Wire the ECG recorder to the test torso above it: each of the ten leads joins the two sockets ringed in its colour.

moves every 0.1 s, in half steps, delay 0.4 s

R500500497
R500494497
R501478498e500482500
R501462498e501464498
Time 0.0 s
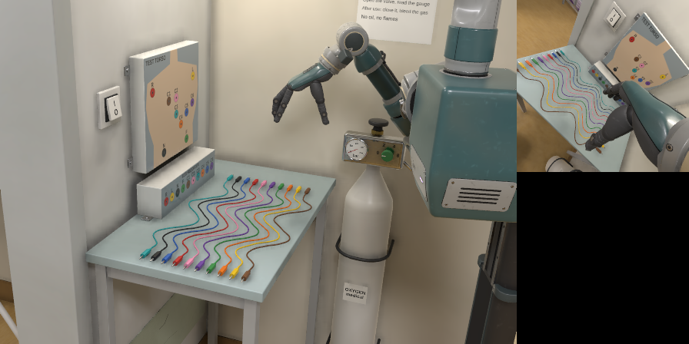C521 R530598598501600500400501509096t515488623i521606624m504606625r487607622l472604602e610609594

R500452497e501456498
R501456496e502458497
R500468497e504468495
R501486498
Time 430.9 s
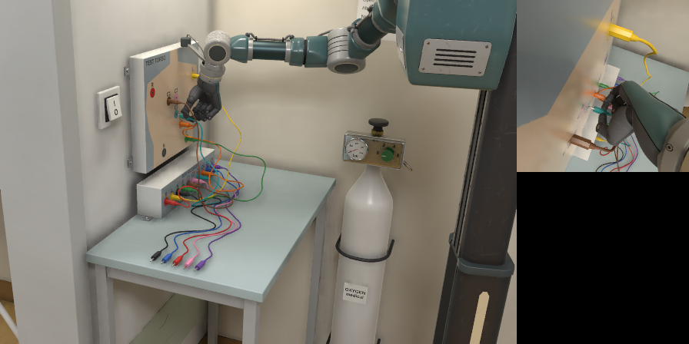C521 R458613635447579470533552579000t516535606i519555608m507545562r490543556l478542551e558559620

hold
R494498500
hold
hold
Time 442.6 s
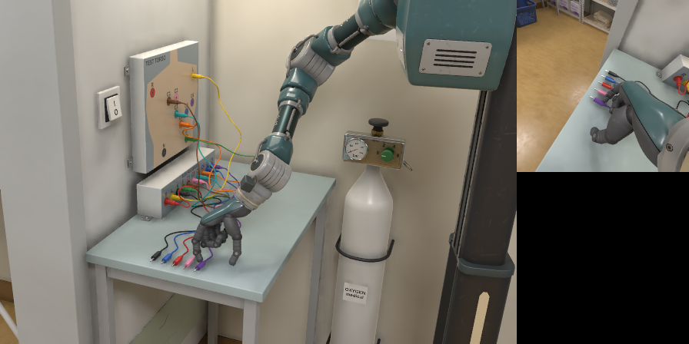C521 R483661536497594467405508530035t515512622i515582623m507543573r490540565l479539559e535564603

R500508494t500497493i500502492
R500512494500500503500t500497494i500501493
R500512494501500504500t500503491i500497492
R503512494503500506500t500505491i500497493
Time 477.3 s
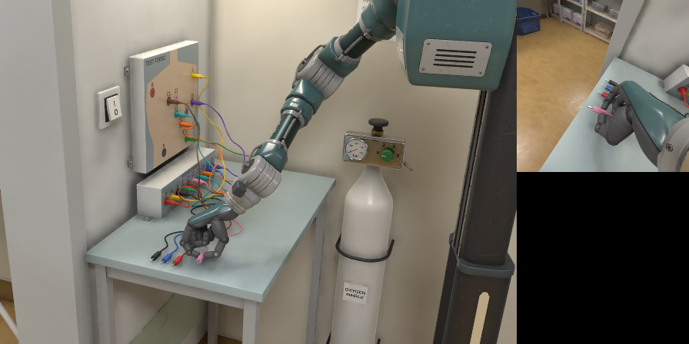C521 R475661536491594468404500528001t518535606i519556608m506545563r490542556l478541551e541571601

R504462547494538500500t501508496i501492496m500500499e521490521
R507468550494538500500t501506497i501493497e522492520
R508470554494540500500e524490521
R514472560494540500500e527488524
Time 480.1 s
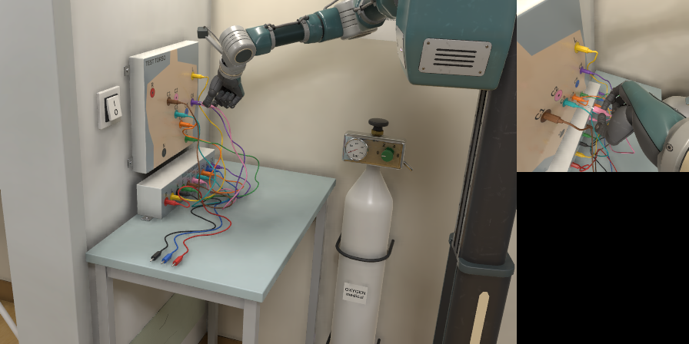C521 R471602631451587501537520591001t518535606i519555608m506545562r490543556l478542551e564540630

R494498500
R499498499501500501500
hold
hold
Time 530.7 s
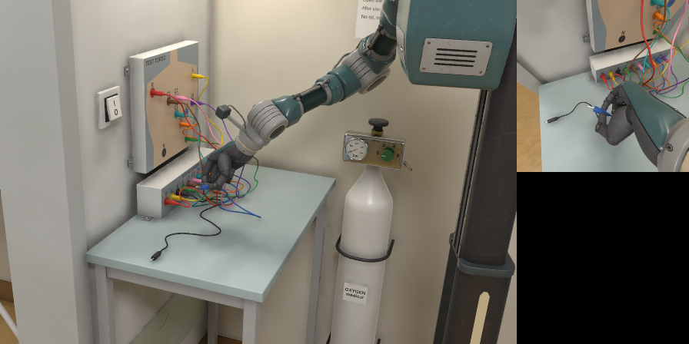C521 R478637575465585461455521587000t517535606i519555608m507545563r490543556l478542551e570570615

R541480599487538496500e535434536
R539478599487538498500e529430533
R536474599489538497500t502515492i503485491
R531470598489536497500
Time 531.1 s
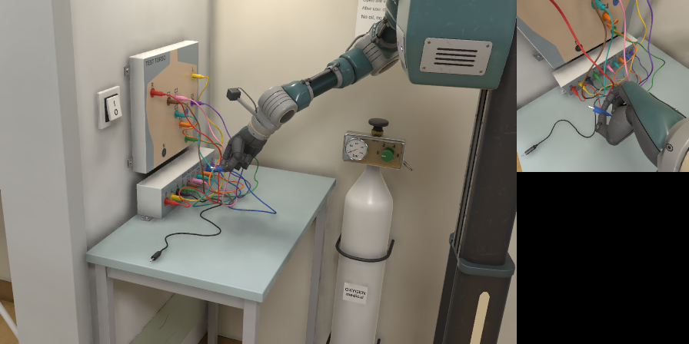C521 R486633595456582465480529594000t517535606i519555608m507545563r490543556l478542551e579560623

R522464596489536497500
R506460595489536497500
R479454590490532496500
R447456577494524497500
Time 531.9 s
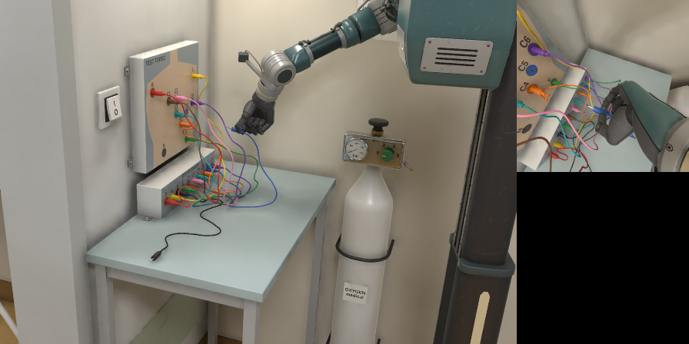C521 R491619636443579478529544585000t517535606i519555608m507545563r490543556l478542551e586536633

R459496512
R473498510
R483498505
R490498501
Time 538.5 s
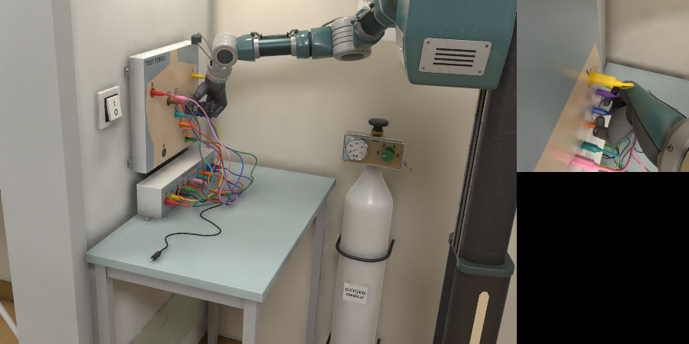C521 R462613651440578483537546581012t518529607i517568607m507543574r490540566l479539560e562553625

R563502464503494500500
R575504451503490500500
R584506437504486499500e562434523
R583508427506482500500
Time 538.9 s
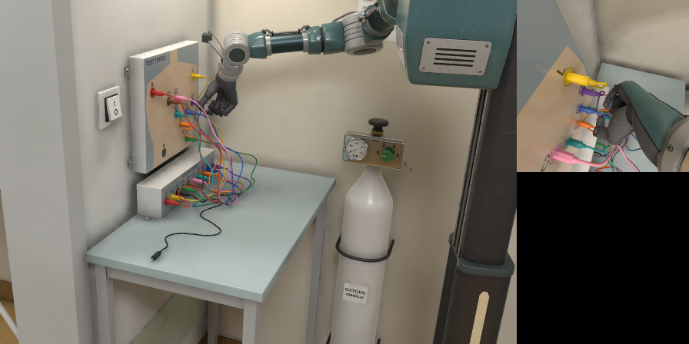C521 R469611650440578483537546581011t518529607i517565608m507543574r490540566l479539560e569549628

R573512414508476500500
R559514403508470500500
R541514399510466502500
R527516398511464503500
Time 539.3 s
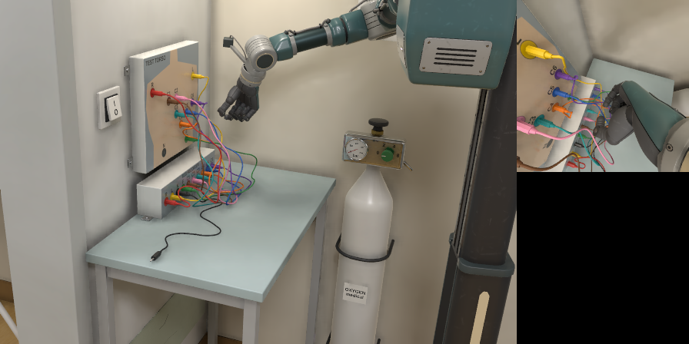C521 R484612639442579481531543585010t518529607i517565608m507543574r490540566l479539560e581540632

R512518398513464502500
R502518400513464502500
R495518401513462502500
R491516402513462502500
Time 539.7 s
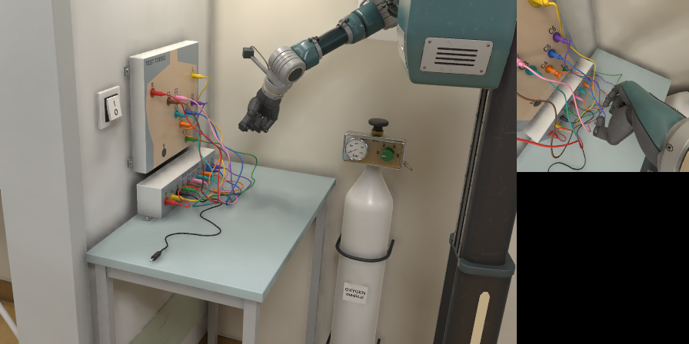C521 R495615620446580475511536592010t518529607i517565608m507543574r490540566l479539560e587532634

R487518404513464502500e482560479
R483518405513464502500e476560476
R478520406513464502500e473558473
R476520409513464502500
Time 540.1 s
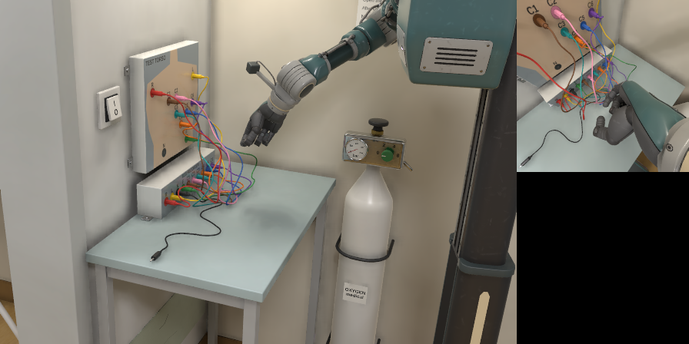C521 R496620599453583469486528595010t518529607i517565608m507543574r490540566l479539560e587542631

R473522412513462502500
R470522415513462502500
R464524420511464503500
R457524425511464503500
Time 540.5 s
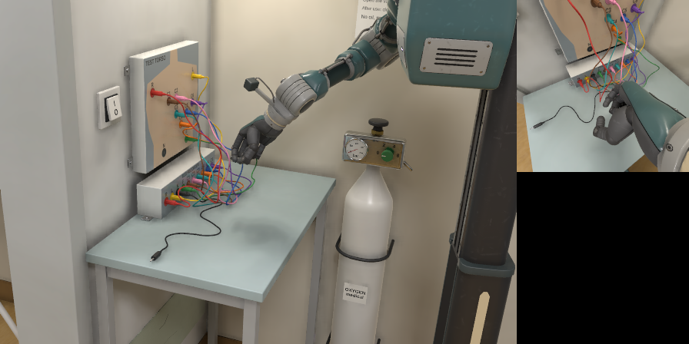C521 R492625580462586465461520590010t518529607i517565608m507543574r490540566l479539560e582556625

R453528432513462502500
R448530439513462502500e444524471
R441532446513464502500e438516471
R434536453513464502500t499497500i499503500
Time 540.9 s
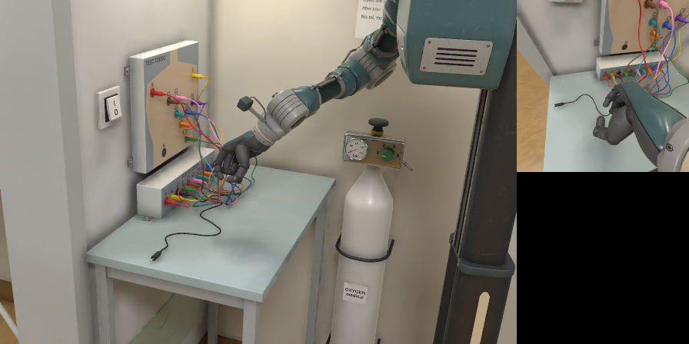C521 R485630563471588464439512578010t518529607i517565608m507543574r490540566l479539560e574567617

R424540460513464502500t499491501i499508500
R417546467513466502500t499492501
R418546477510470502500t499495500
R428544484507478501500t500499499
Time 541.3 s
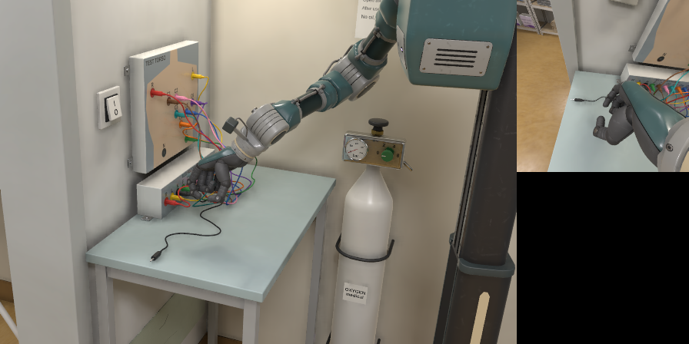C521 R474637551480592465420506560010t518529607i517565608m507543574r490540566l479539560e563573610

R449540491504486501500t500500499e454500467
R469536494503492503500e468502473
R483528497
R496520499
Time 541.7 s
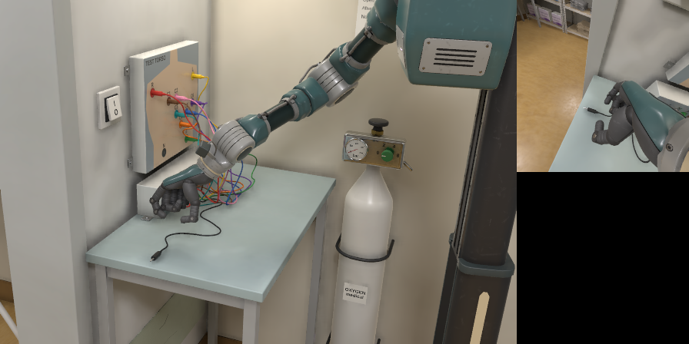C521 R457647546488594469408502540022t517521607i516573608m507543574r490540566l479539560e548575601

R500510497500500500500
R500504500
hold
hold
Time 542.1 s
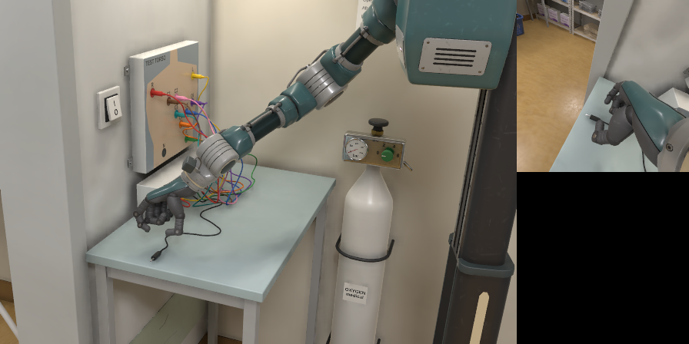C521 R451654545489595469406500535022t517521607i516573608m507543574r490540566l479539560e542576595

R503498497
hold
R503500497t500503500i500497500
R501508499t501505500i501495500
R503518497500502500500i501495500
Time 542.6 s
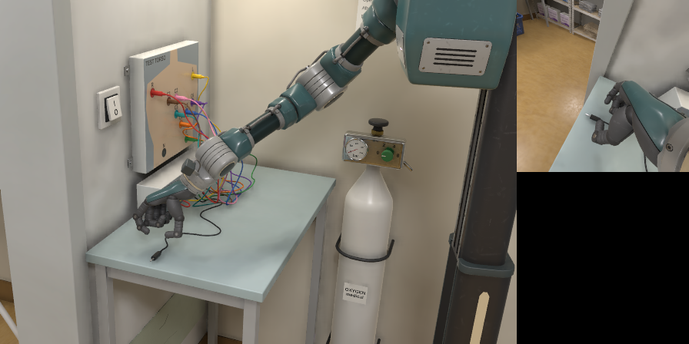C521 R451655545489595469406500535022t517521607i516573608m507543574r490540566l479539560e541576594

R504530499t500503500i500496500
R504538499
R503536500503502500500t500502500i500499500
R501530499t500499499i501498499
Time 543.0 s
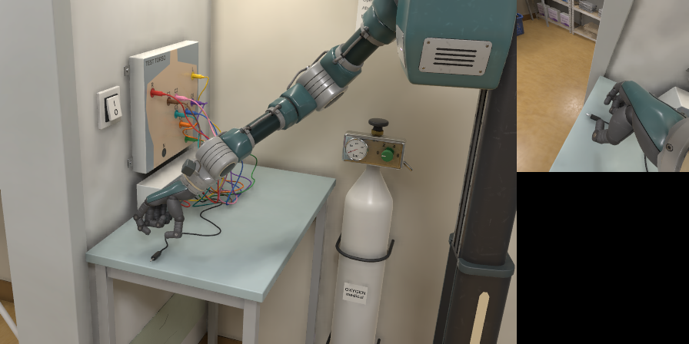C521 R451655545489595469406500535019t517523607i517570608m507543574r490540566l479539560e541576594

R503522497t500504498i501493497m500500498r500500498l500500498
R503516497t500499500i500499500m500500501r500500501l501500500
R501508499t500504499i500497499m500500499r500500499l500500499
Rt500499501i499504502m500500501r500500501l500500501
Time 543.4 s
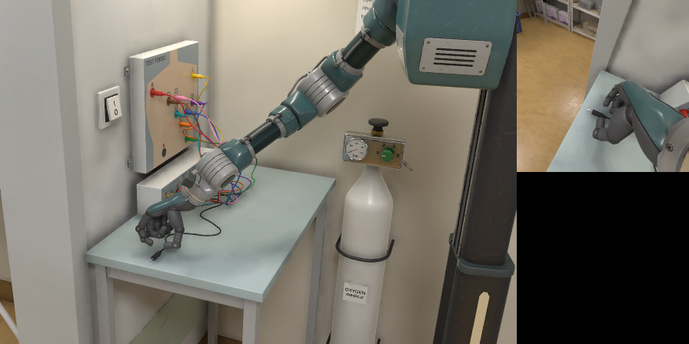C521 R451663545489595470407500536013t517527607i517567608m507543574r490540566l479539560e542579590

hold
hold
Ri500501500
hold
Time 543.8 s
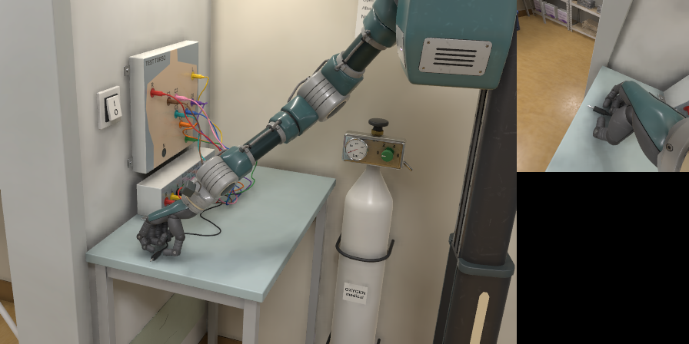C521 R451666545489595470407500536010t517528606i518563607m507543573r490540566l479539559e542581588

hold
R500500500
hold
R500498497
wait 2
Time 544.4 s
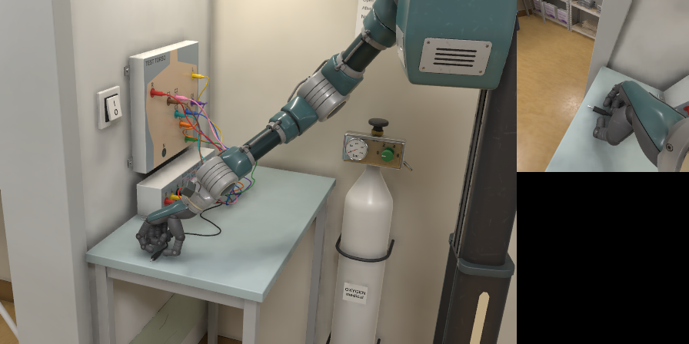C521 R451666545489595471407500536012t517527606i517566608m507543574r490540566l478539560e542581588

R501502499499500501500
R501506499
R501508499
R501506499
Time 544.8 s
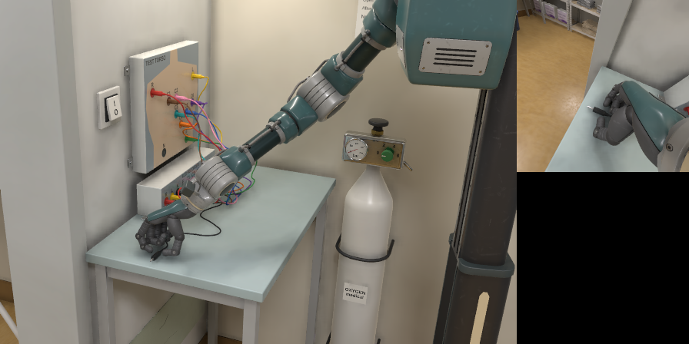C521 R451666545489595471407500536012t517527606i517566608m507543574r490540566l478539560e542581588

R503506497
R503506497
R501498499
R501498499t500500501
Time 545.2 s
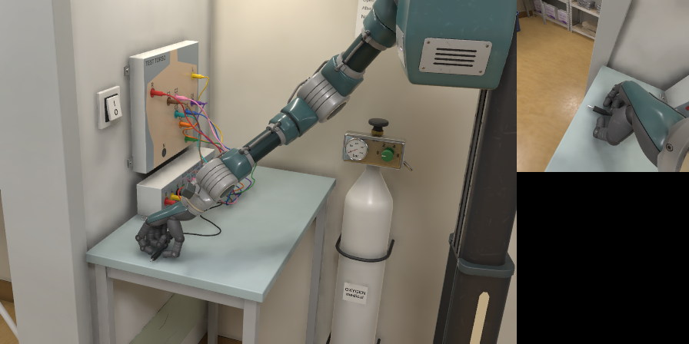C521 R451668545488595470407500536012t517527606i517566608m507543574r490540566l478539560e542581587

hold
hold
hold
hold
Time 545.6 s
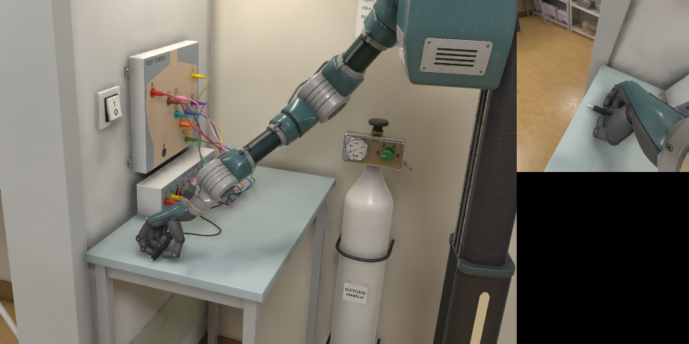C521 R451668546488595470407500536012t517527606i517566608m507543574r490540566l478539560e542581587

Rt500502500i500498500
Rt500505500i500495500
hold
Ri501495500
Ri501495500
Rt500501500i501495500
Rt500502500i500495500
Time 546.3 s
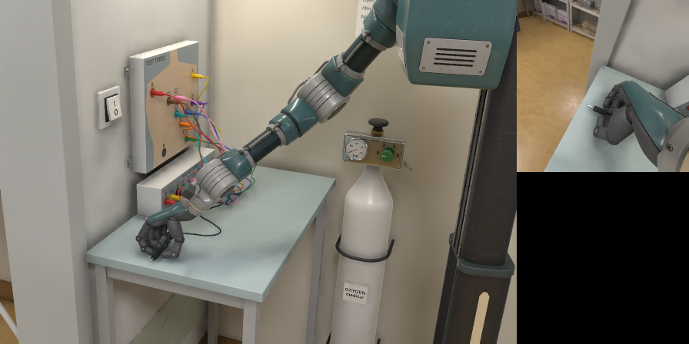C521 R451668545488595470407500536009t518530607i518564608m507543574r490540566l478539560e542581587

Rt500503500i499500500
Rt500503498i500496498r500500499
Rt501509495i502491494m500500497r500500497l501500498
Rt501513492i503485491
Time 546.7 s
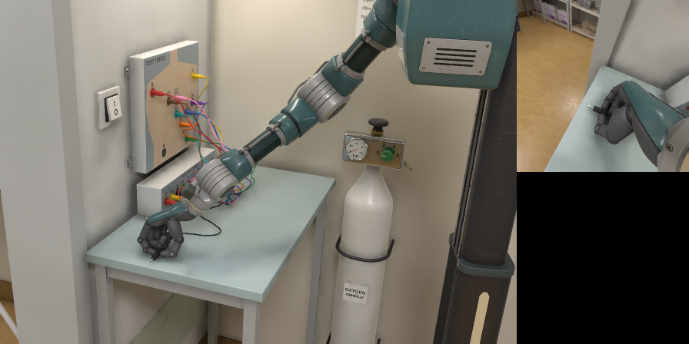C521 R451668545488595470407500536002t518533607i519558608m507543574r490540566l478539560e542581587

Rt502513493m500500497r500500497l501501497
Rt502514493i503486492m500500497r500500497
Rt501511495i502489494m500500497r500500497l501500498
Rt500506497i501493496m500500497r500500497l500500498
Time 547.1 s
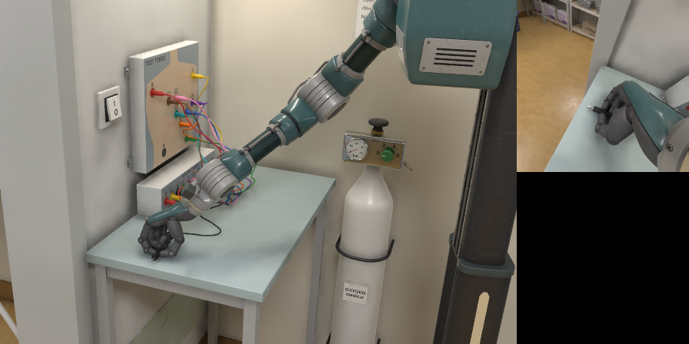C521 R451668546488595470407500536000t518535606i519556608m507543573r490540565l479539559e542581587

Rm500500497l500500498
Rt501506497m500500497r500501497l500500498
Ri501494497m500500497l500501498
R501496499
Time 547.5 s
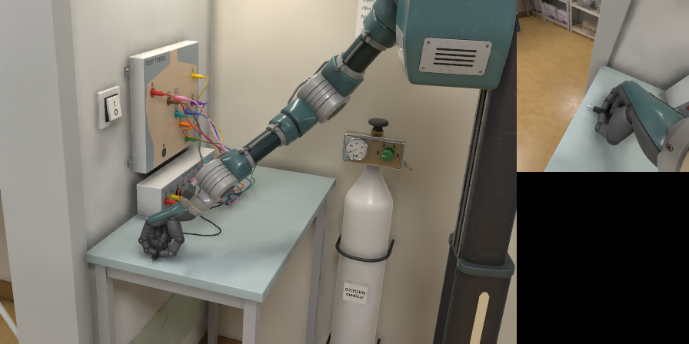C521 R451668545488595470407500536000t518535606i519556608m507543569r490540561l479540556e542581587

R503490497m500501498r500501498l500501498
R506474497500504500500
R511460497499508501500
R520444500499518501500t501507497i502493496m500501499r499502499l500501499
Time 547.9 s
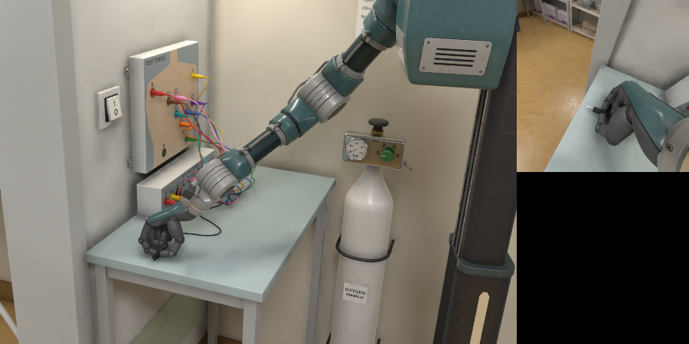C521 R451668545488595470407500536000t518535606i519556608m507543565r490541558l479540553e542581587

R528434503499526501500
R534434512500532503500t501509496i502491495e535502524
R537444520500536503500t501511495i501489494e535504519
R536456526500538503500t502512494i501488493e535506513
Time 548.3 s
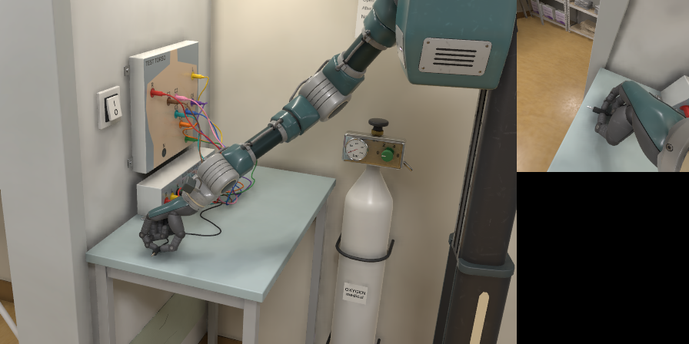C521 R452663545487594470408500539000t518535606i519556608m507544563r490542556l478541551e544581589

R536464529501538504500t502514493i501487492e535510507
R538472533501538504500t503516492i502486491e534510506
R538476539501538504500t502516491e532508505
R538480544501538504500e532506505
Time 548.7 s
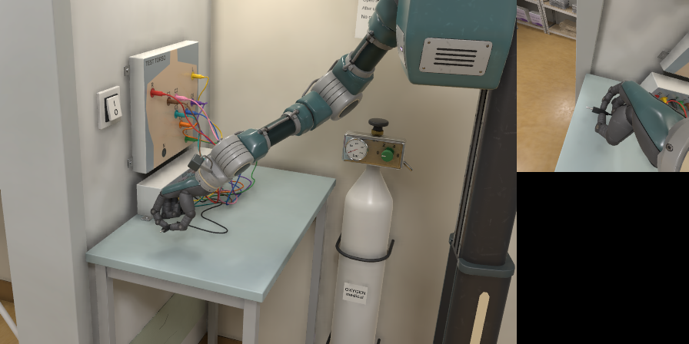C521 R458650548479594473418498558001t517535606i521555608m507545562r490543555l478542551e551582594

R538482547501538504500i503485490e532504505
R538484550500538503500e531504506
R539488554500538503500e530502507
R538490558501538504500e528500509
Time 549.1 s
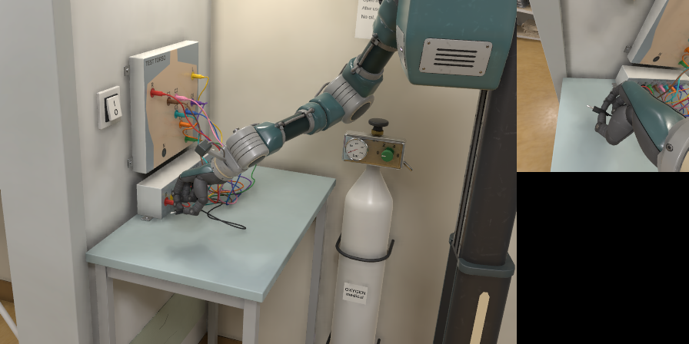C521 R465644555470593481437495578000t518535606i519555608m507545562r490543555l478542551e559584596

R536490560501538504500t501514492i502486491e528500509
R538490561501538504500t501513493i502487492e525500509
R536492563500538503500t501508496i501491495e525498509
R533492565501538504500t501507497i501493496e521496507
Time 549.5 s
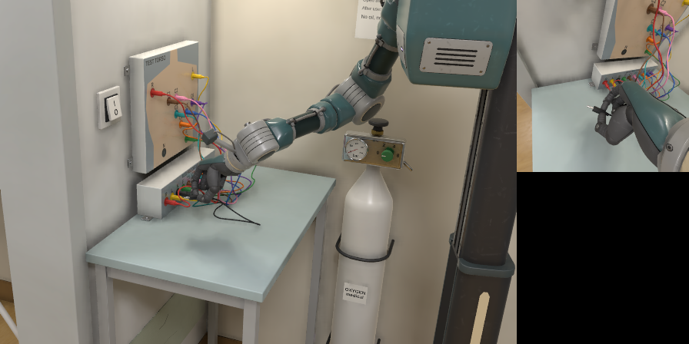C521 R472641566463592490460494592000t518535606i519555608m507545562r490543555l478542551e565584597

R532494567501538504500e518496507
R528492568501538504500e514498506
R522492568500538503500e507498504
R506492569500538503500e494500500
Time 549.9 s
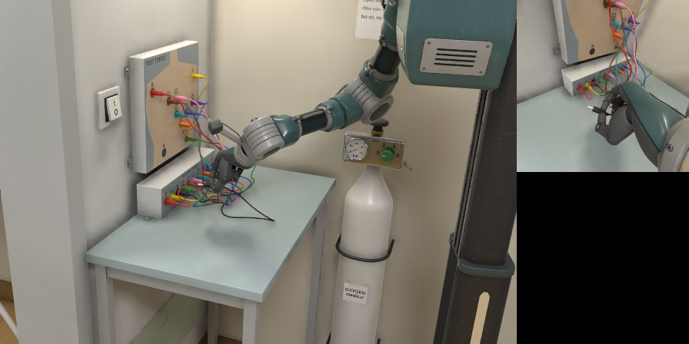C521 R480638580459591501486492599000t518535606i519555608m507545562r490543555l478542551e571584599

R489492572501538504500e479500496
R458494569501530504500e455500491
R427494560501520501500e432498485
R415496547500512500500t501509496i501491495e424496482
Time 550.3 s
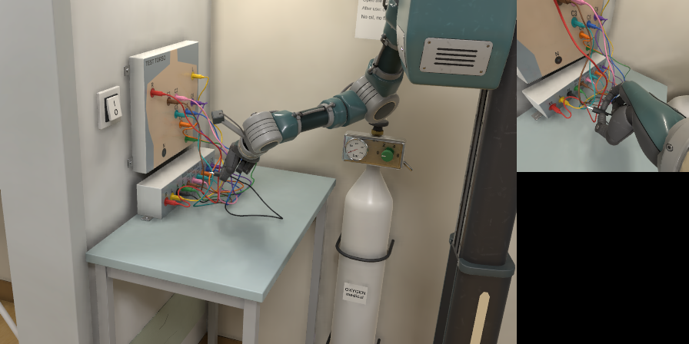C521 R485637595458590513514492599001t518535607i520555608m507545562r490543555l478542551e574584600

R419498535t501510495i501490494e429492482
R438498525t501512494i501488493
R453496518t502514493i502487492
R467496510501500501500
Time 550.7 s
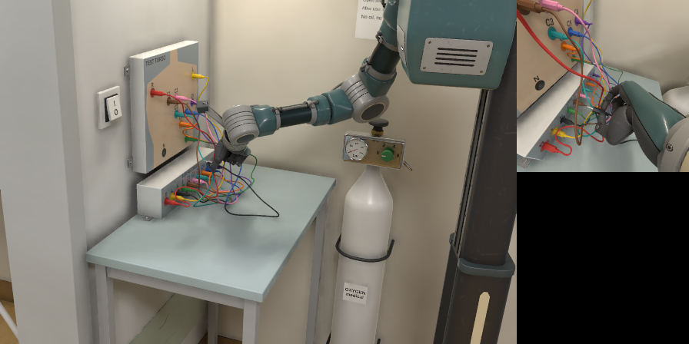C521 R477636610459588523535492593001t518535607i520555608m507545562r490543555l478542551e566584598

R476496507t501509496i501491495
R486498503t501508496i502492495
R494498500
R500500500
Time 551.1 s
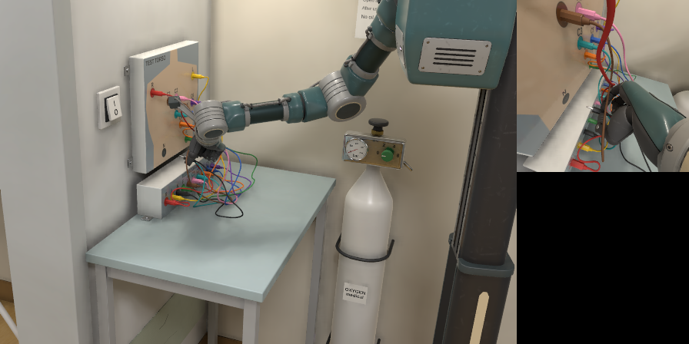C521 R463636616460589523537492592000t518535607i520555608m507545562r490543555l478542551e553582594

hold
hold
hold
R494494500500500497500
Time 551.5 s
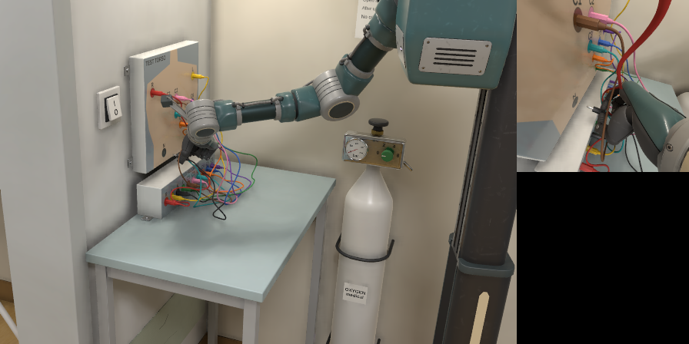C521 R459635617460588524537492592000t518535607i520555609m507545562r490543555l478542551e550582593

R486492503499500493500
R480492505497500491500
R482492504497500491500
R487496504499500493500
R490498504
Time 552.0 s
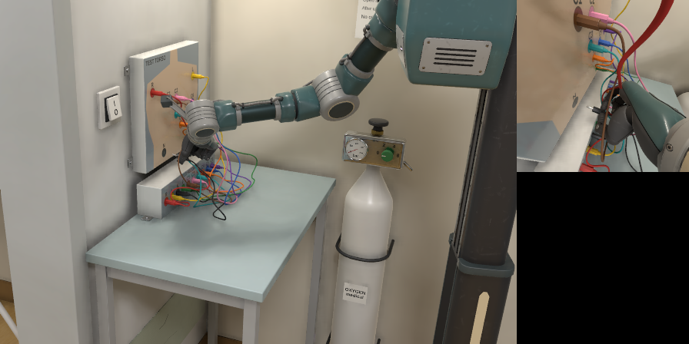C521 R459635618461589524537492592000t518535607i520555609m507545562r490543555l478542551e549581593

R493500504
R493498501
R496498499
R497496497
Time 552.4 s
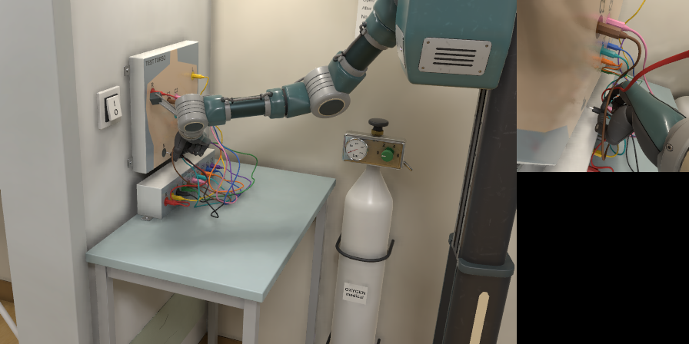C521 R455635619466591522537491592000t518535607i520555609m507545562r490543555l478542551e544580592

R500494497
R499494496
R497496497
R496498499
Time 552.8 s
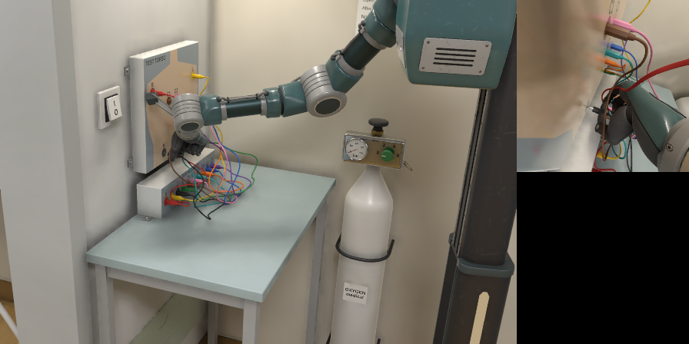C521 R454635620466592522537491592000t518535607i520555609m507545562r490543555l478542551e542579591

R496498501t501510495i501490494
R494498500t501511494i501489493
R494498500t502513493i502487492
Rt502514492i501486491
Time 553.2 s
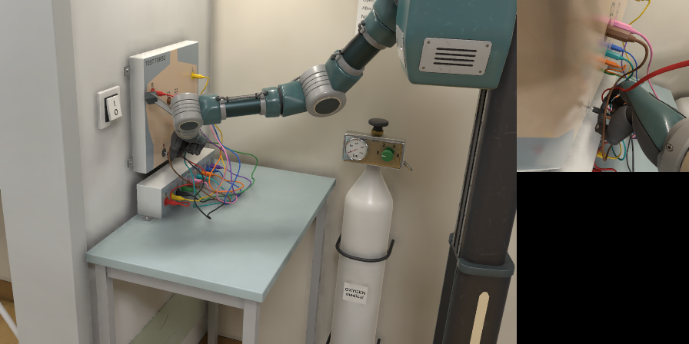C521 R453634620466592522537491592000t518535607i520555609m507545562r490543555l478542551e542579591

Rt503516491i501485490
Ri503484489
hold
hold
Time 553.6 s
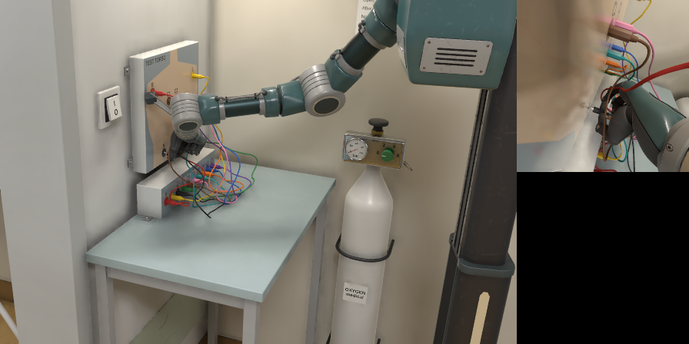C521 R453635620467592522537491592000t516535606i521555609m507545562r490543555l478542551e541579590

hold
hold
hold
R499496499501500504500t504519489i504482487m500500501
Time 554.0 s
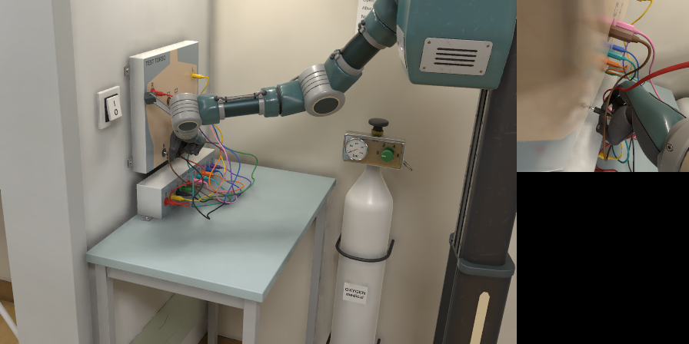C521 R453635620466591522537491592000t516535606i519555609m507545562r490543555l478542551e541578590

R499494496503500509500t505527481i506475479r500500501l500500501
R499494496504502510500t506528480i507474478
R496494496504502510500t506528479i507474477
R493492496504502510500i507473477l501500500
R489490497506502511500
R484492498503500509500
